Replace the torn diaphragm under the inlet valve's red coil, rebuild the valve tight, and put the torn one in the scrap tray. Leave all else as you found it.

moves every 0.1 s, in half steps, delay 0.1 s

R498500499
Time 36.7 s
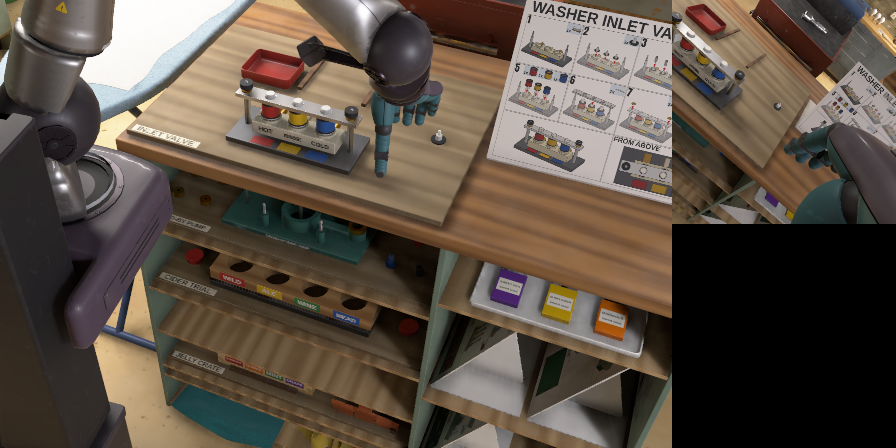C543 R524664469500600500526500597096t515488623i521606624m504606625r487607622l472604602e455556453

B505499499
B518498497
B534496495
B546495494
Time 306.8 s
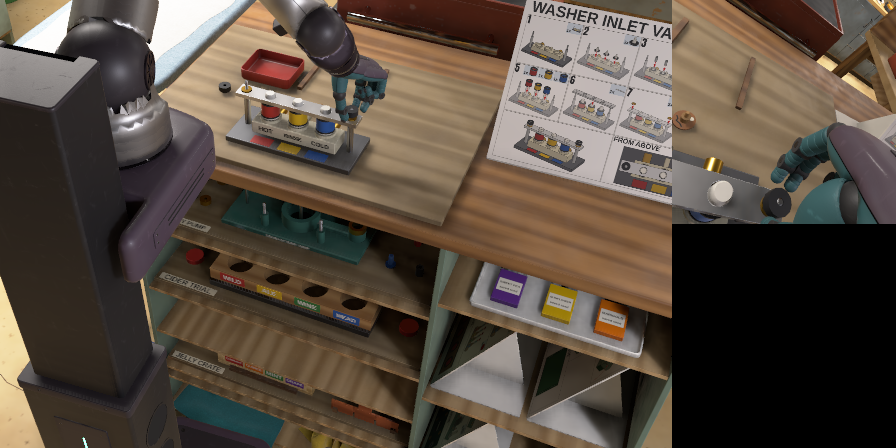C543 R515712554501600499545501589030t515525625i523569626m506569626r490540566l479539559e445602546

R499500492502346501500e604554500
R502498491500346503500
R502498491500348503500
R500498493499348504500
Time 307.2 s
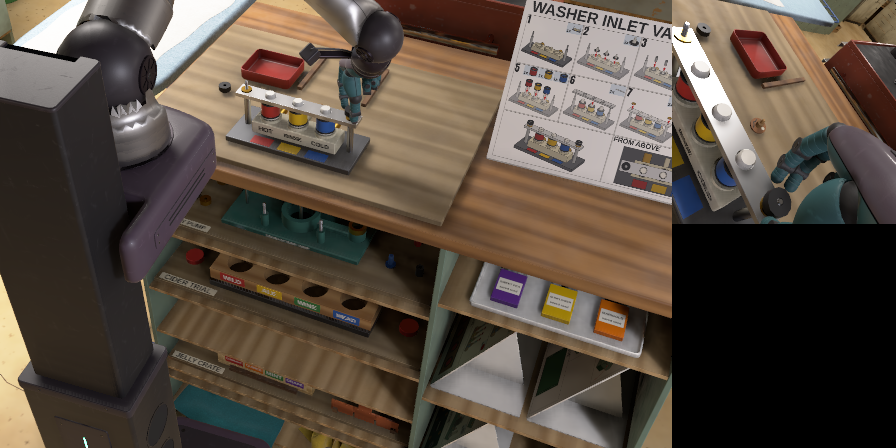C543 R515712554501600500474501597030t515525625i523569626m506569626r490540566l479539559e457607546

R500500493500348503500e544564505
R500500493499348502500
R500500493499348502500
R501500496499348502500
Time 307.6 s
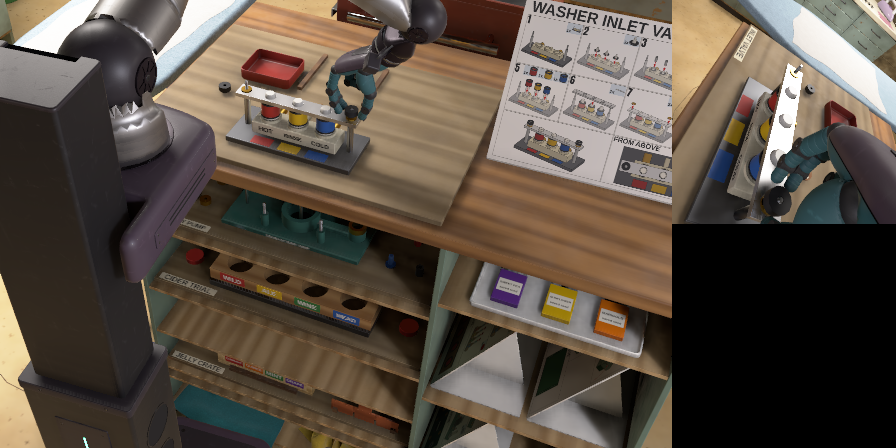C543 R515712554501600500407501537030t515525625i523569626m506569626r490540566l479539559e465619547

R501498496499348502500
R501498498497348500500
R498498499497348500500
R498498499497348500500
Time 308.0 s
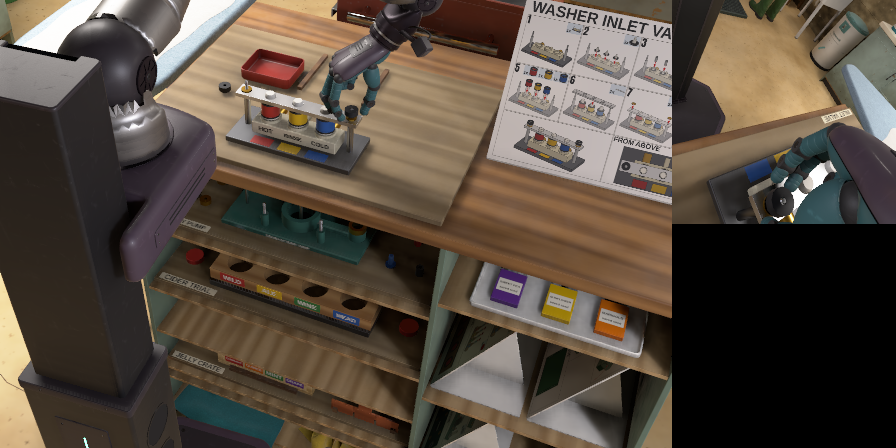C543 R515712553500600500410501456030t515525625i523569626m506569626r490540566l479539559e459625550

R498498499497348500500
R500498500498348499500e371510520
R501498498498348499500
R501498498498346499500t500506500i500494500m500494500
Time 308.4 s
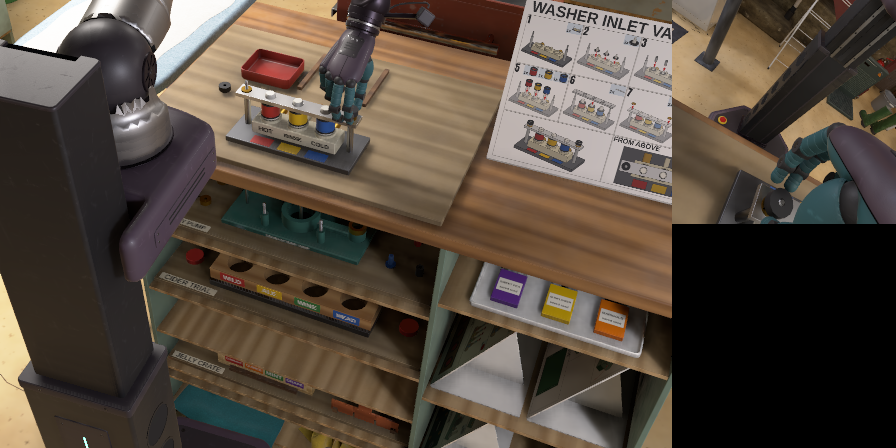C543 R515712553500600501461501408030t515525625i523569626m506569626r490540566l479539559e446626553

R501496498498346499500
R498496499498356499500t500506500i500494500m500494500e370478484
R500496497497380498500t500500499i500494500m500494500e396484483
R499496494498412496500i500494500m500494500
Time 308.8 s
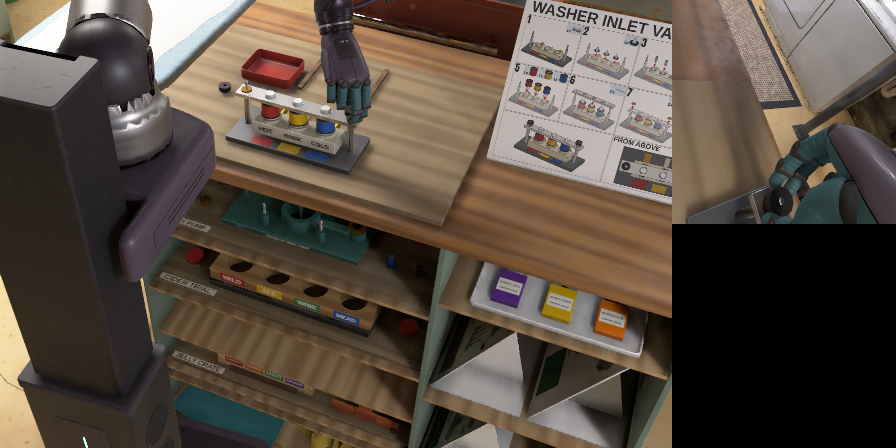C543 R515712554499600501541501409020t515528625i523563626m506564626r490540566l479539559e425623552

R501496496500448497500t499505499i500498499m500498499
Rt500514497i499496498m500498498r500500498l500500499
Rt501520495i499493497m500496497r500500497l500500497
Rt500516496i499493498m500496498l501500497
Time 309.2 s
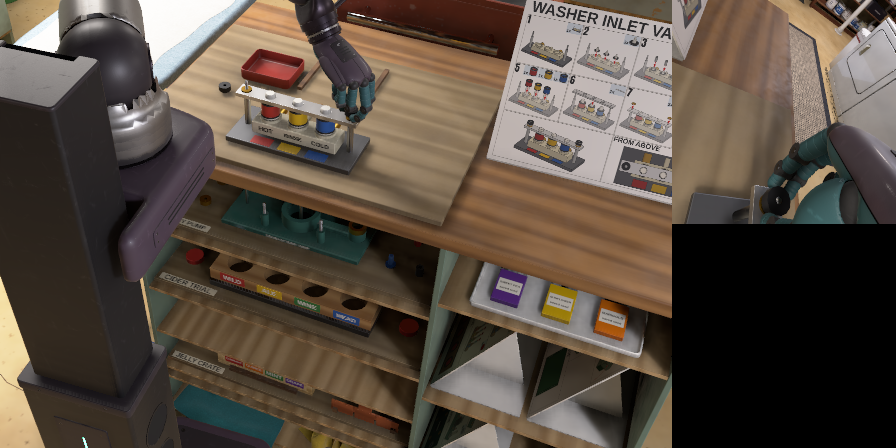C543 R515712553500600499572500431018t516529625i524562626m506561625r490540565l479539559e416621550

Rt500514496r500500497
Rt501515496i499492498m500495498r500500497l501501498
R502498497500508500500t502521493i498489496m500492496l500500498
R502498497500528500500t503530488i497484494m499488494r500500497l500500498
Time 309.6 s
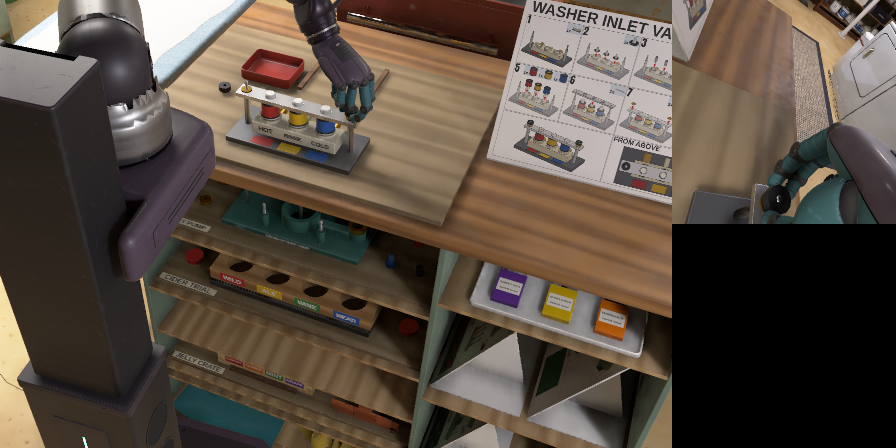C543 R515711553500600500573500431017t515530625i524562626m506561625r490540562l479540555e416621550

R502500497500558500500t503531488l500500498
R502500497500596500500m499488495r500501497l500501498
R502498497500626500500t505531488i498484494l500501498
R502498497500642500500r500501498
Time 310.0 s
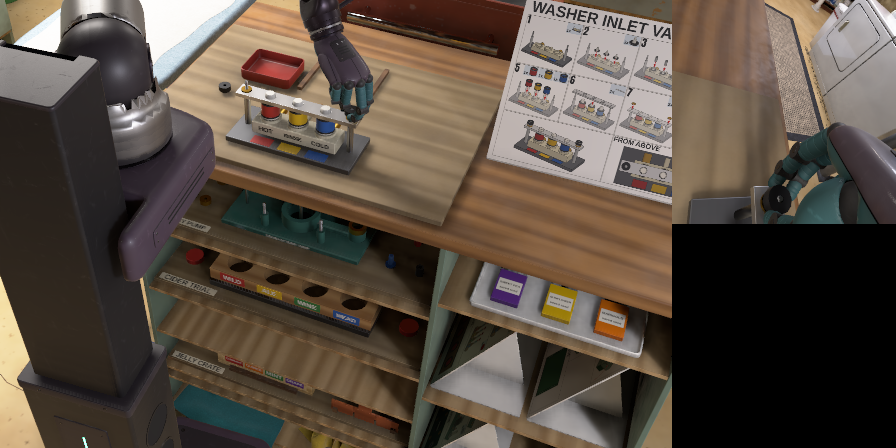C543 R515712554500600500546500411015t514531624i523562626m505560625r490540559l479540553e424626553

R502498494500650500500
R502500494499652502500r500501499l500501499
R502498494499654502500
R502498494500654503500
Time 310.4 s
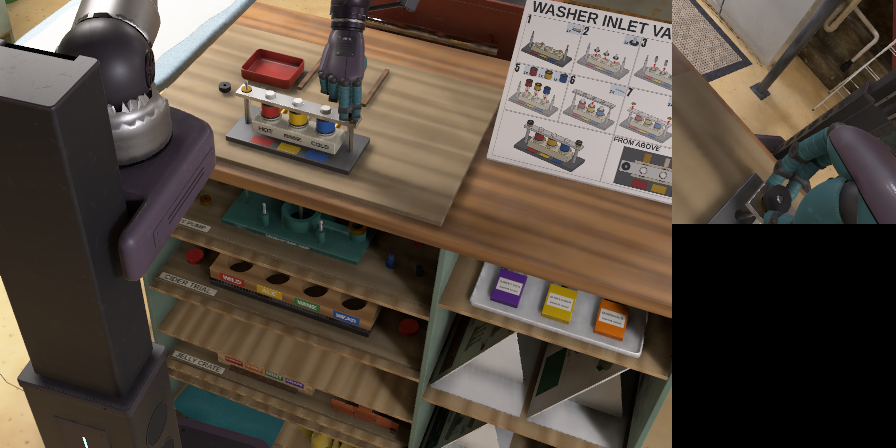C543 R514712554501600501479501402015t514531625i524561626m505560625r490541557l478541552e439629554

R502498494500654503500t506531487r499501499e623472471
R502498494500656503500
R502498494500656503500
R502498494500656503500
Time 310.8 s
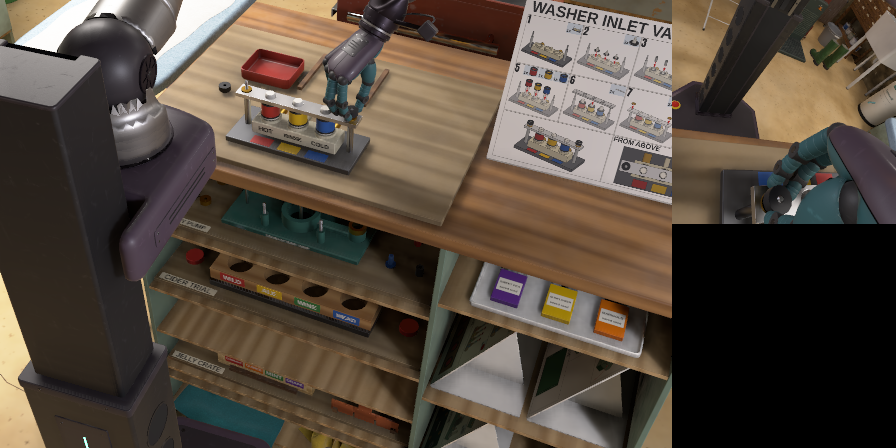C543 R515712554501600500409501459015t514531624i524561626m505560625r490542556l478542551e461624549

R501498496502656501500
R499498494502656501500t508531487i497483493r500501499
R499498494502656501500
R499498494502656501500
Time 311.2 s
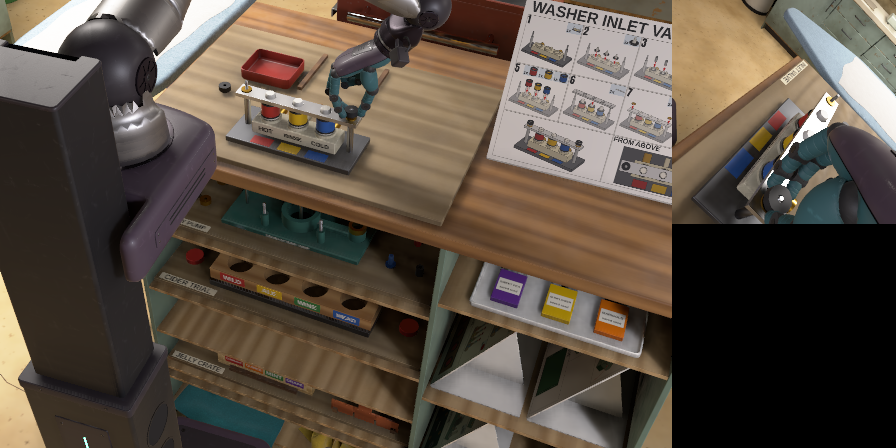C543 R515712554501600500405501530015t514531624i525561626m505561625r490542556l478542551e465619547

R499498494502656501500
R499498494502654501500
R498498496502654501500e424444502
R498498496502654501500
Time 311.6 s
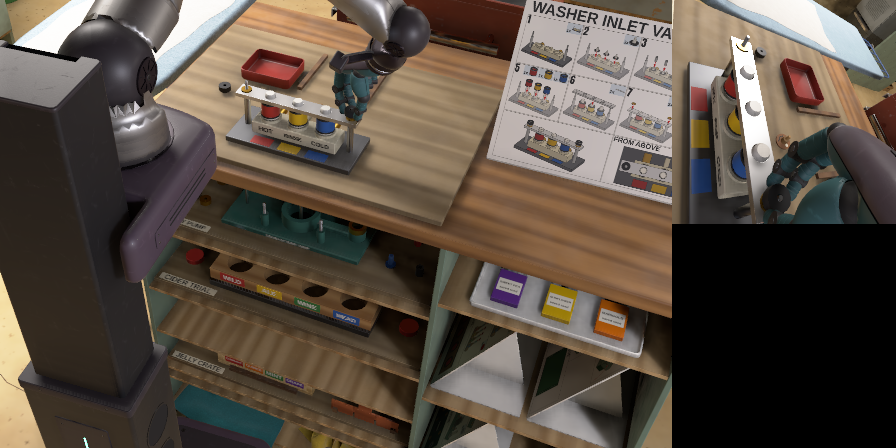C543 R515712554500600500467500595014t515531624i526562626m505560625r490543556l478542551e458607545

R498498496500656500500i495481493
R497498498500656500500e382454498
R497498498501656498500
R497498498501656498500t506531487m501492496
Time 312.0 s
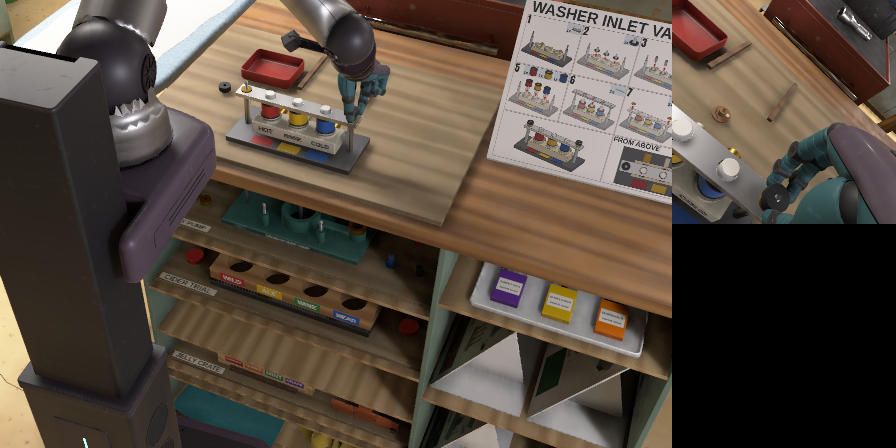C543 R515712553500600499548501588014t516531625i525562626m505557624r490543556l478542551e442599545

R497498498501656498500
R498498499501656498500
R500498500501654498500
R500498500501654498500e535476483
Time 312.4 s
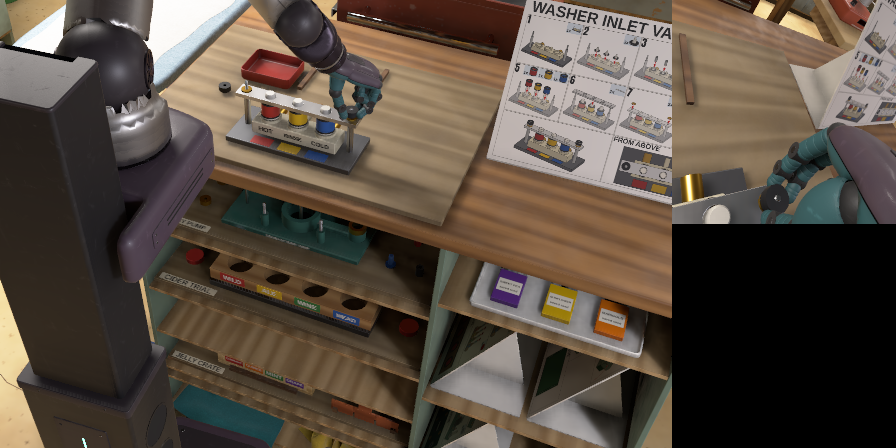C543 R515712553499600500594501534014t517530625i525561626m506557624r490543556l478542551e435592542

R500498500500656500500i496483493m500494497
R499498502500656500500
R499498502499656502500
R500498500499656502500e572556523
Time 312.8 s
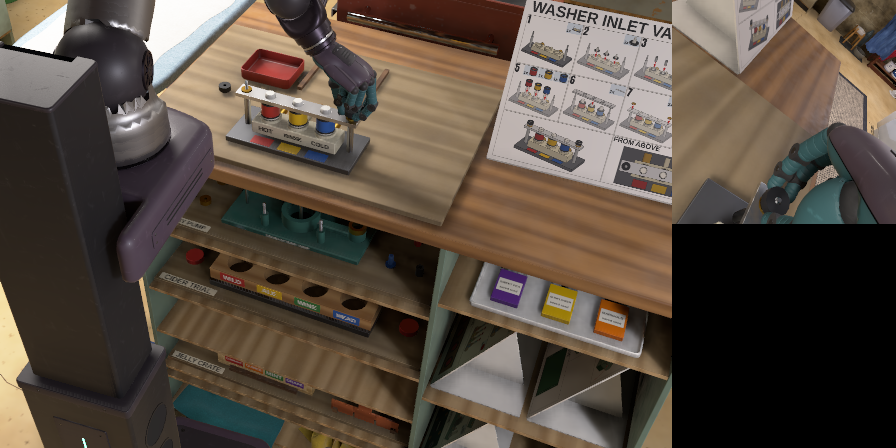C543 R515712553501600500588500453015t515529625i523560625m506558624r490543556l478542551e440590540

R500498500499644502500t505521494i499490497m500495498
R501498498499616502500t501503499i500498499m500499499
R501498498499574502500t501498500i500501500m500501500
R502498497502518501500t501496500i499504500m500503500
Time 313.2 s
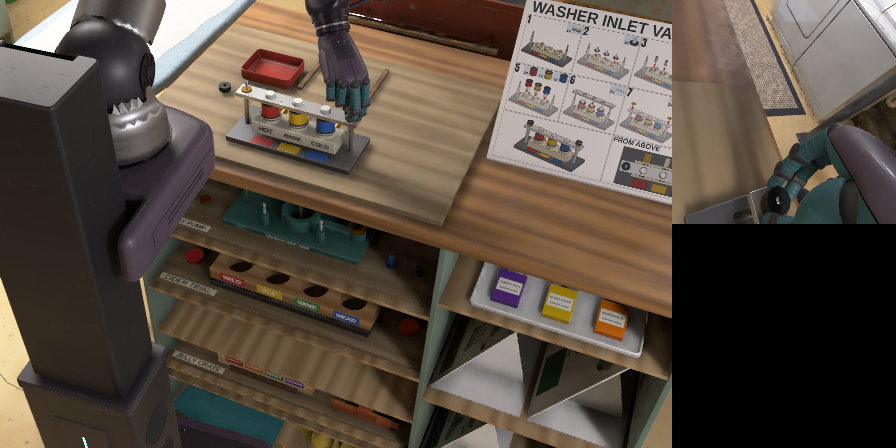C543 R515712553501600500525499403018t514528625i524561626m506560625r490543556l478542551e453600544

R501500498502466501500t502494500i500508500m500507500r500499501l500499501
R501498498500414500500i500508500m500509500r500499502
R498498499500380500500t500498499r500498506l501498505
R498498499500360500500t500501500r500499504l501499504e435444477
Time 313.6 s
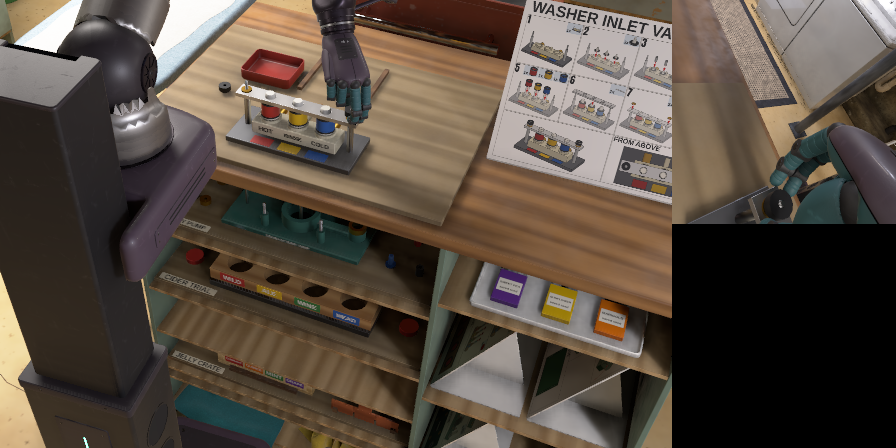C543 R515712553500600500535500406030t516522625i523567626m506566625r490542557l478541552e450598543

R498498499500352500500t500502500l501498504
R498498499500348500500r500498503l500500504
R496500499500346500500t499502500r500498503l500500504
R494500498500346500500r500499503
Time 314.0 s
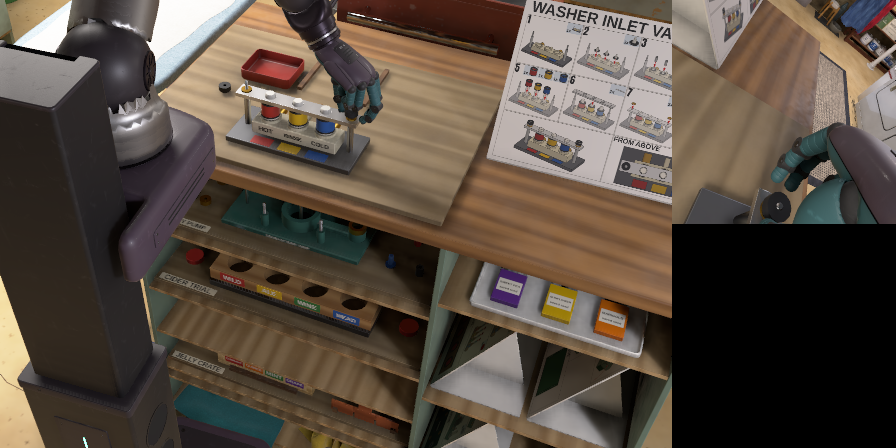C543 R516712553500600500590500457033t516522625i523570626m506570625r490540561l479539557e441590540

R491500496499346502500r500500502
R491500496499348502500t499503499e476568539
R494498495500348500500r500501501
R492498497500348500500r500501501
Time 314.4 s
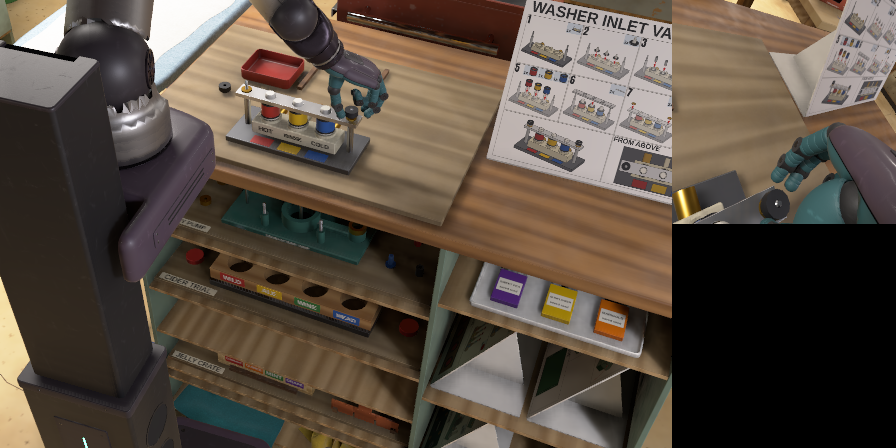C543 R516712554500600499588500547030t515525624i523570626m506570625r490539565l478539560e435596544

R495498496502348501500t500499500e593558521
R498498496502346501500
R500500493503346502500e615556505
R499500492502346504500
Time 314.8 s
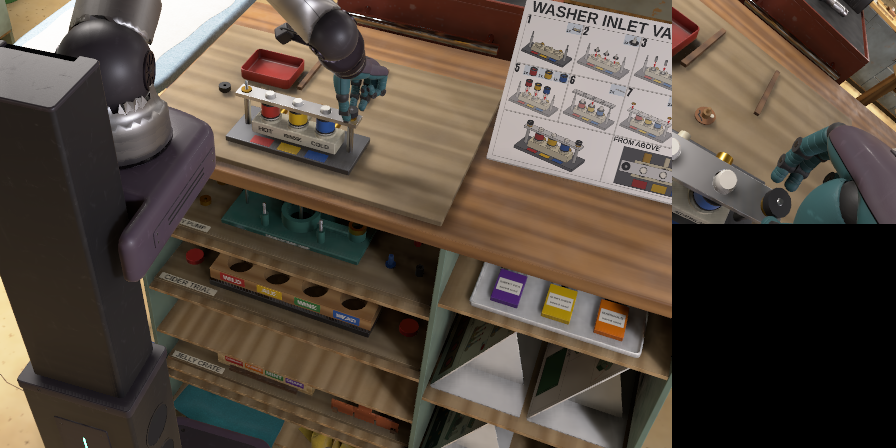C543 R515712554501600499535501594030t515525624i523570626m506570625r490540566l478539560e445603547

R499500492500348503500
R499498492500348503500
R500498493500348503500e562564501
R502498494500348503500
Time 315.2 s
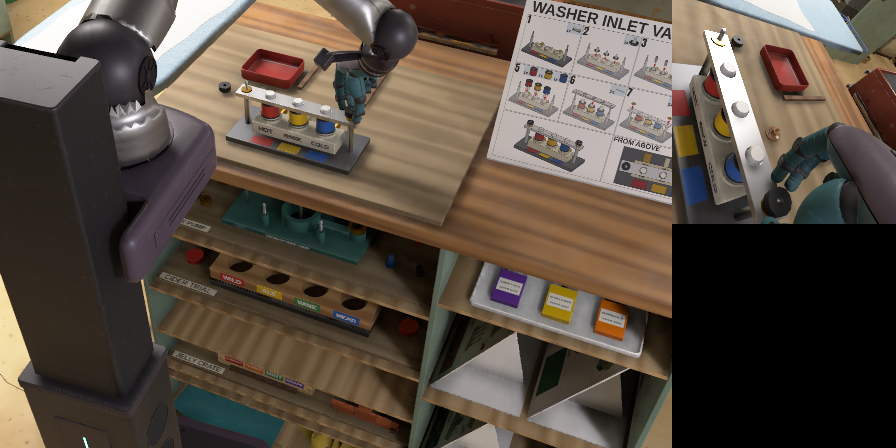C543 R515712554501600500446501584030t515524624i523570626m506570625r490540566l478539560e461613547

R502500494499348502500
R501500496499348502500
R498500496499348502500e498538509
R500498497499348502500
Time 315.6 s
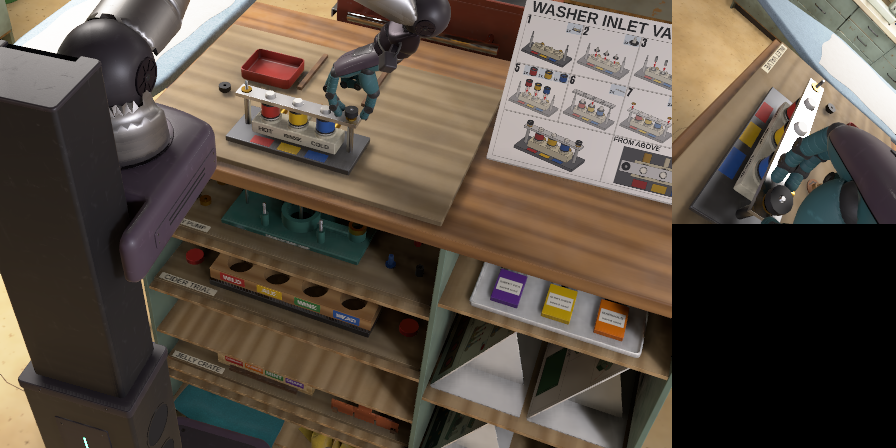C543 R515712553501600500401501517030t515524624i523570626m506570625r490540566l478539560e464622548

R501498498499348502500
R501498498497348500500
R500498500497348500500
R498498499497348500500
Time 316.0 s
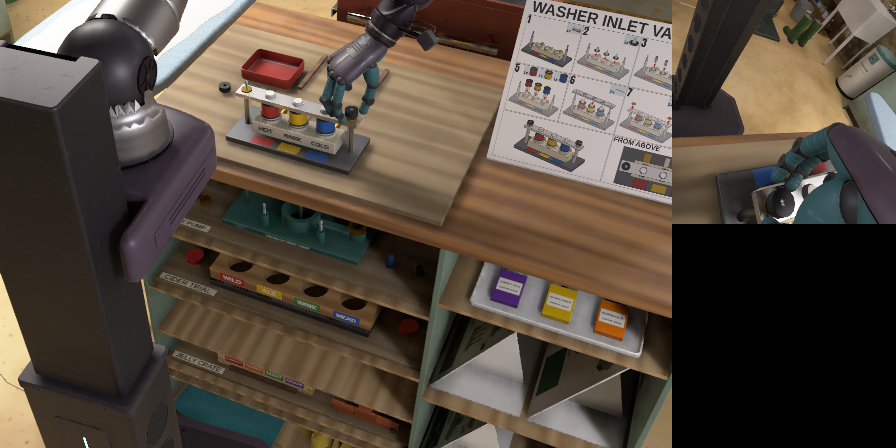C543 R515712553500600501415501447030t515524624i523570626m506570625r490540566l478539560e459625550

R498498499497348500500
R498498499498348499500e362498513
R500498500498348499500t500504500i500494500m500496500
R500498500498346499500e352488493
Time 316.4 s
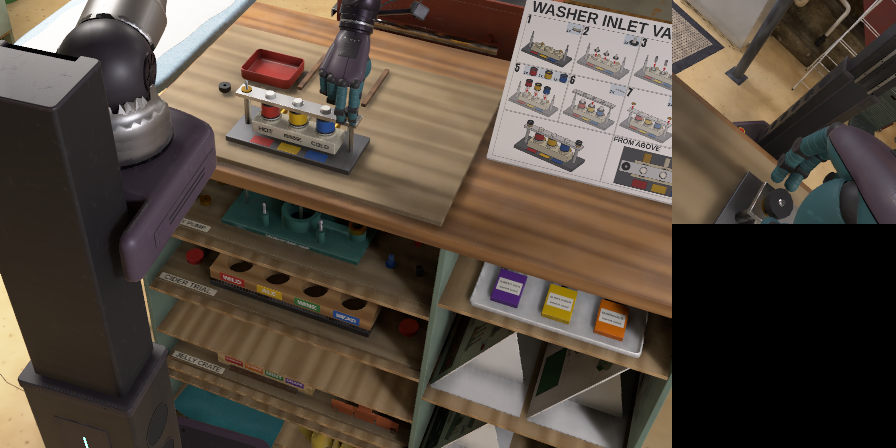C543 R515712553500600501481501402030t515524624i523570626m506570625r490540566l478539560e441625553

R498496499498356499500t500504500i500494499m500496500e366490486
R500496497500380497500t500499500i500494500m500496500
R501496496500412497500i500495500m500496500
R502496497500448497500i501500500m500496500
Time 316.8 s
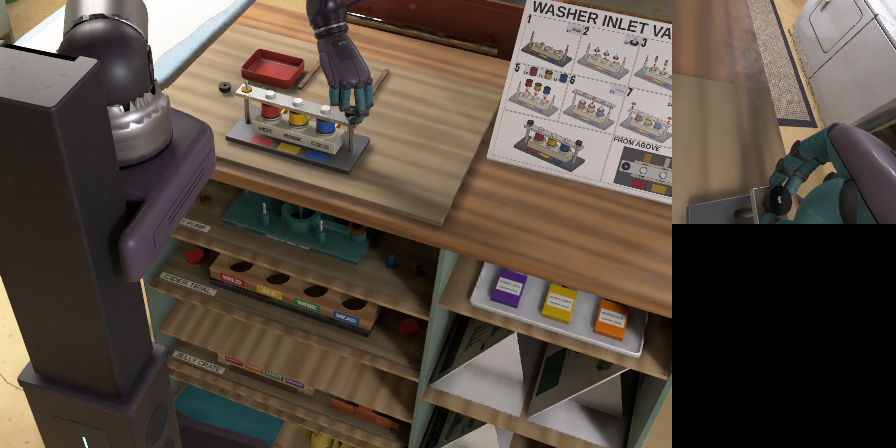C543 R515712553499600500561501420022t515527624i524563626m506564625r490540566l478539560e418622551

R501498498i500501499m500496500
Rm500496500
Rm500498500
Rt501510498i499495499m500497498l501500499
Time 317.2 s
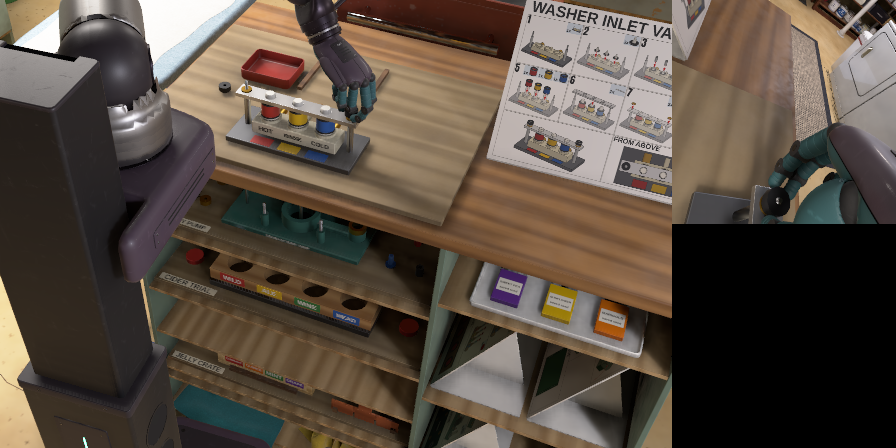C543 R515712553499600499573500431022t515526624i524563625m506561625r490540566l478539560e416621550

Rt502519495i499490497m500493496r500500497l501500497
R501500498501508498500t501513497i499493498m500495497
R501500498501528498500t501514496i499492498m500493497r500500497
R501500498501558498500t501517495i498491498m500492497r500500497l501500498
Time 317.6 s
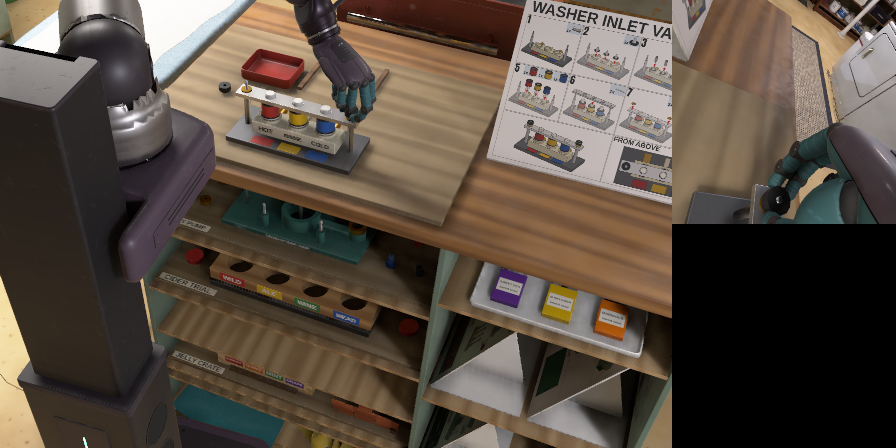C543 R515712553500600499571500430017t515529624i524561625m506560625r490540563l479539557e416621550

R501500498502592501500t502518494i498490497m500491496l501500498
R501500498502618501500t503519494r500500497l500500498
R501500498502632501500t504522493i498488496m499489495r500500497l500500498
R501500496499640502500t505525491i498487495m499487494l500500498
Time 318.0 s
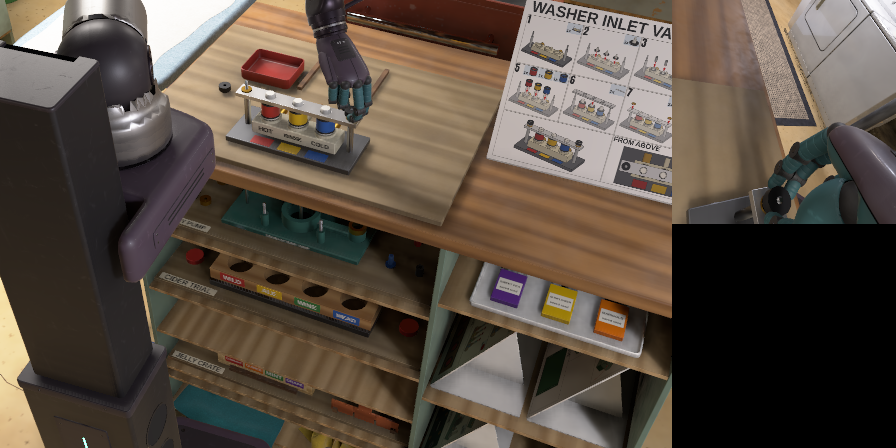C543 R515712553501600501530500405016t514530624i524561625m506560625r490540560l479540555e428627553

R501500496499642502500t505526490r500501498l500501498
R501500496500644503500i498486495r500501498l500501498
R502500497500644503500i497487495
R502500497500644503500
